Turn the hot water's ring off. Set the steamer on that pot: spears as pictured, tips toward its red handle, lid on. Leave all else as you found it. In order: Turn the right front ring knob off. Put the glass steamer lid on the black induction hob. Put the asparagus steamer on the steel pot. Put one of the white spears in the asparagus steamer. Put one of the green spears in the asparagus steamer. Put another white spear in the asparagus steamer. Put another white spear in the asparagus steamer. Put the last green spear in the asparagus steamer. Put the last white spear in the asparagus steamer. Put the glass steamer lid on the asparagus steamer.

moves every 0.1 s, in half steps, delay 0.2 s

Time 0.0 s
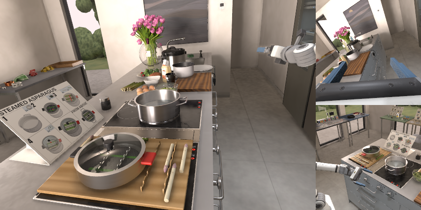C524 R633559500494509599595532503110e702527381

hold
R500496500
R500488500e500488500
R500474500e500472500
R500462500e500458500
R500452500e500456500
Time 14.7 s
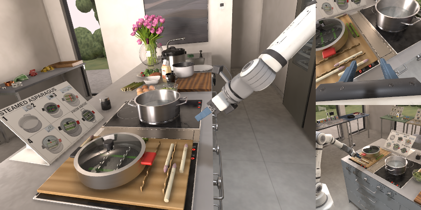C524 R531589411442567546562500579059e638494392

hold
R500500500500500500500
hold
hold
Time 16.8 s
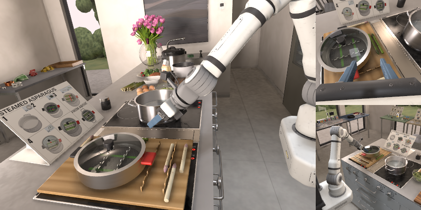C524 R488589407436567537550500587059e595494404

B547506516
R502498501 B543506511
B538507507
B532507504
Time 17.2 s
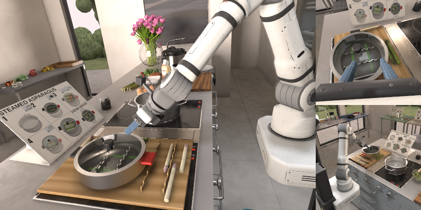C524 R467589399432567531541500591059e576494406

B526507501
B520508497
B515508494
B508508493
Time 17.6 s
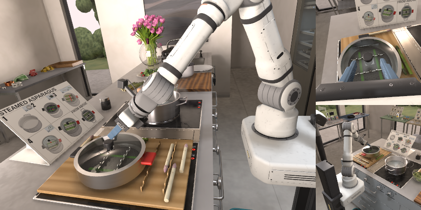C524 R455589395431567527537500593059e563494408

hold
hold
hold
hold
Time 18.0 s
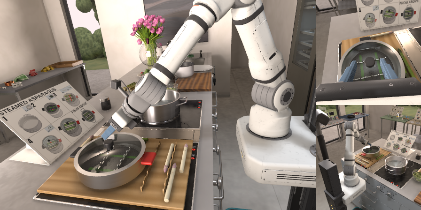C524 R450590396431567527537500593059e559494408

hold
R496510501500500500497 B500500500
R491526504500500500493
R481544507
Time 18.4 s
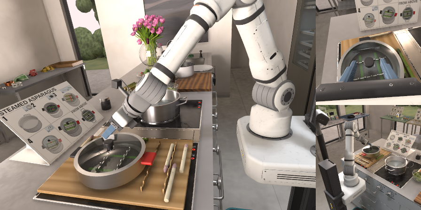C524 R451589396431567528537500593059e559494408

R476554510
R474552511
R476544510500498500500
R477532508
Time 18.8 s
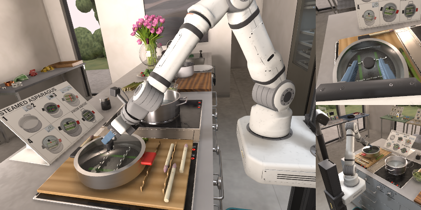C524 R447597398431567528537500593052e553497407

R483524506
R490514503
hold
R500498500
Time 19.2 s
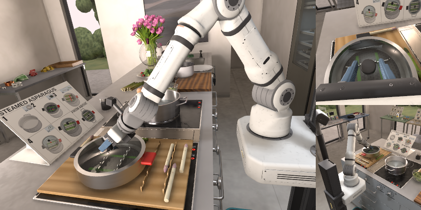C524 R443605400431567527537500593052e546501406

R500498500500500500460
R500500500500500500460
R500500500500500500460
R500500500500500500460
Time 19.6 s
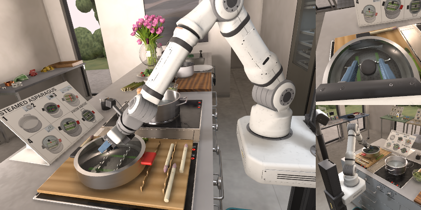C524 R442605400431567527536500593052e546502406

R500498500500500500460
hold
hold
hold
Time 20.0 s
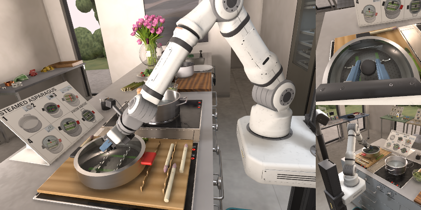C524 R442605400431567527537500593035e546502406

hold
hold
hold
R500496500
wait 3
R502484499
R502470501
R505458505
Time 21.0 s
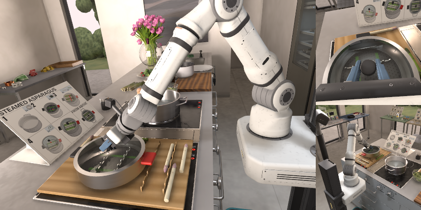C524 R442605400431567527537500593035e546502406

R512456513500504500500
R526462535500508500500
R542470557501512502500
R558476578501518502500
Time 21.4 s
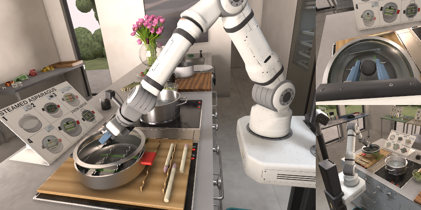C524 R443598402432567528538500592035e550499408

R567480590500520500500
R570482595500522500500
R571482599500522500500
R571482599500520500500
